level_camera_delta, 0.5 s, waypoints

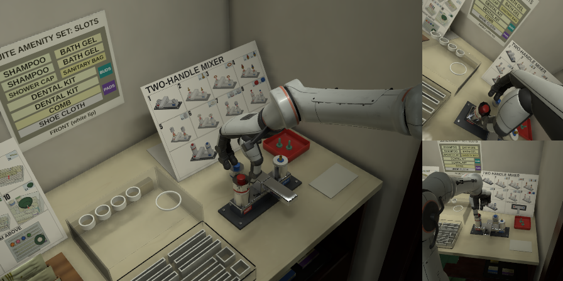R 32 808 853, 0 100 0, -66 0 75, 58, tips 21 27 176, 34 106 178, 9 106 178, -14 57 94, -31 56 84. Base. Camera 964, -4 64 77, 100 6 0

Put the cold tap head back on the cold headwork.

R500486609499500500500t500500500m500500500r500500500l500500500 B500500500
